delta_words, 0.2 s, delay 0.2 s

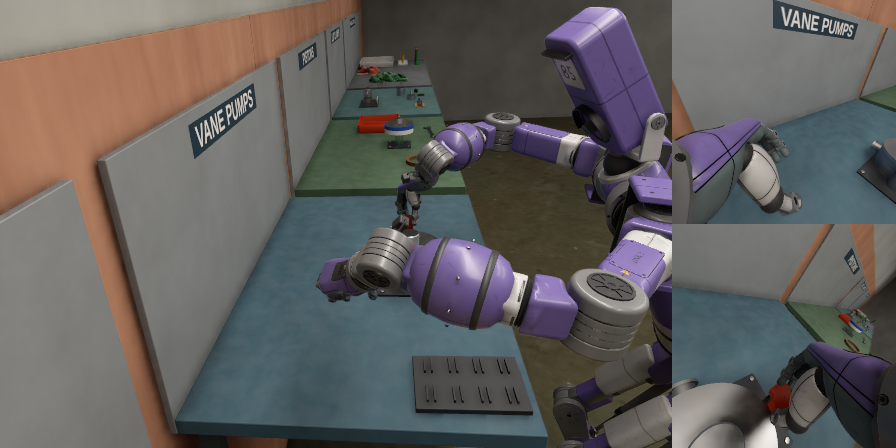R 166 580 1279, 0 100 -1, -36 1 93, 32, tips 14 23 124, 23 69 125, 6 70 125, -10 42 56. L 2 506 798, 23 82 53, 92 0 -40, 53, tips 15 -13 124, 24 -81 126, 6 -81 125, -10 -40 66. Base. Camera 698, -3 42 91, 100 6 0

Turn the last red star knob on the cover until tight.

R away 1 cw 1 open 4t500497500i500503500m500502500r500500500 L right 0 open 1t500500500i500500500m500500500r500500499 B500500500
